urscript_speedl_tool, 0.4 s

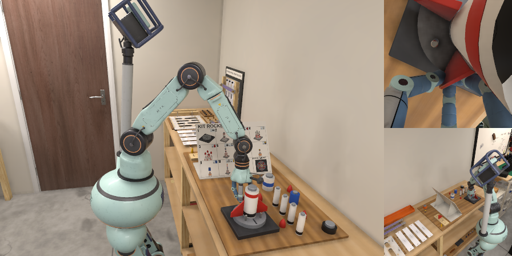R 230 664 936, 4 99 -13, -97 1 -25, 0, tips 0 -12 145, 8 4 143, -2 3 145. Base. Camera 1595, 1 34 94, 100 -2 0

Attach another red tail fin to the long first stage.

speedl(in_tool([0.000, 0.000, 0.003, 0.00, 0.00, 0.00]), a=5)
rq_move(250)
set_thumb([0.000, -0.060, 0.033])
set_index([0.066, 0.036, 0.048])
set_middle([-0.069, 0.047, 0.061])
set_base([0.000, 0.000, 0.000])
